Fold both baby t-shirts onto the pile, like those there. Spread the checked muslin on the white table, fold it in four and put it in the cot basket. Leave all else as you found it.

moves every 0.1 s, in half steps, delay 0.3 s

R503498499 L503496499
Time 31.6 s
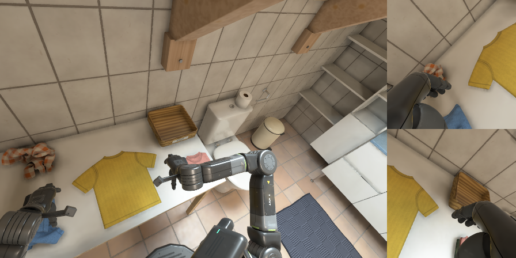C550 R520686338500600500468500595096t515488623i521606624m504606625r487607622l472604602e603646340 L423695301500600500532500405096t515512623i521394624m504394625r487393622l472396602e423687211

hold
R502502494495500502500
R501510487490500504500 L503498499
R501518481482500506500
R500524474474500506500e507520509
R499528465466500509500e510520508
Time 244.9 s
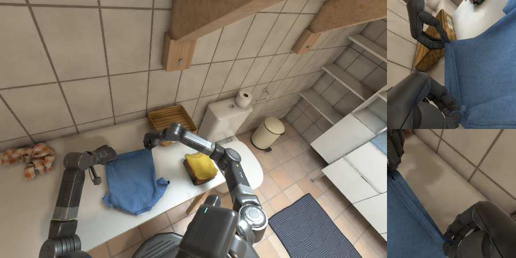C550 R492727392489597479421504561000t516543622i521556625m504555624r488552622l473554610e592693366 L447727366489596524427509433000t515459623i520444625m504446625r488450622l473448610e436709268

R490522518500498496500 L490522518501494503500
R489520515 L491520516501494503500
R492518514499500497500 L492518514
R495516511499500497500 L494514510499498502500
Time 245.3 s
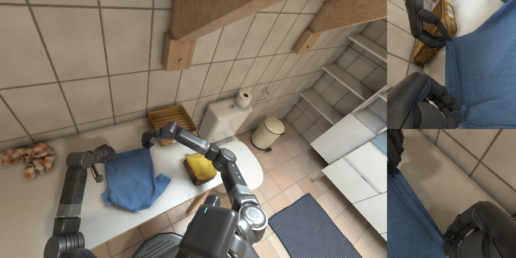C550 R489733397493597478420508560000t516543622i521556625m504555624r488552622l473554610e586694366 L444733371487596524429508430000t515459623i520444625m504446625r488450622l473448610e438710271

R498508506501500498500 L498508506499498502500
hold
hold
R503496499
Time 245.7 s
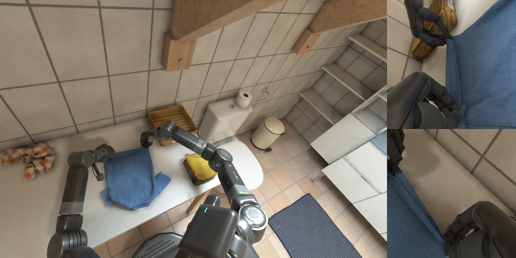C550 R487737400495597477420510560000t516543622i521556625m504555624r488552622l473554610e582694365 L443737374485596523431507428000t515459623i520444625m504446625r488450622l473448610e440710273

hold
hold
R498500499504500502500 L499498497
R497502497506500500500 L495500496
R496504494508502501500 L493502497
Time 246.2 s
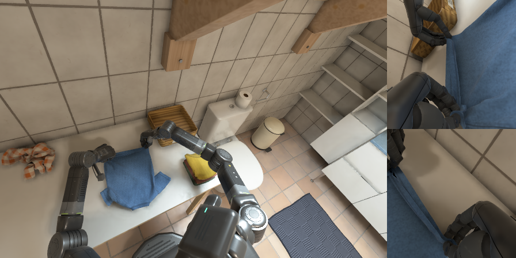C550 R487737400495597477421510560000t516543622i521556625m504555624r488552622l473554610e581694365 L443738374485596523431507428000t515459623i520444625m504446625r488450622l473448610e440711273

R493504495510502502500 L493502497
R492506494512502503500 L493502497
R492506494512502503500 L491502496
R492506492509502504500 L491502496
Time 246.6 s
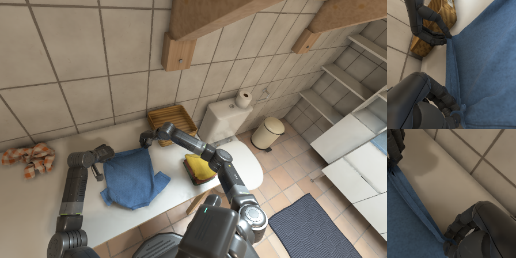C550 R486738400494598482421507561000t516543622i521556625m504555624r488552622l473554610e582695365 L441738374485596523431507428000t515459623i520444625m504446625r488450622l473448610e440711273

R492506492509500504500 L492502494
R494506493510500502500 L493502495
R495502496508500501500 L495502496
R497500497
